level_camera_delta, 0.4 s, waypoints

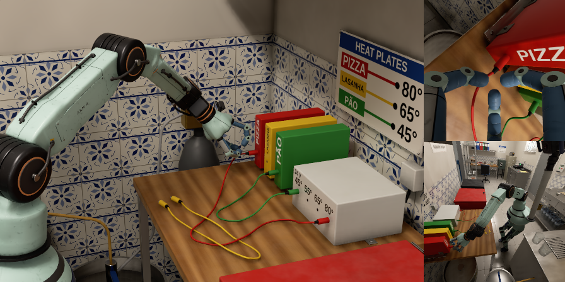R 84 745 1785, 65 75 15, 56 -34 -75, 19, tips 0 -17 133, 15 9 133, -15 9 133. Base. Camera 817, 0 37 93, 100 0 0

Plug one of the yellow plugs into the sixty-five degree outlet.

R459488464485449499501t500500500i500500500m500499500
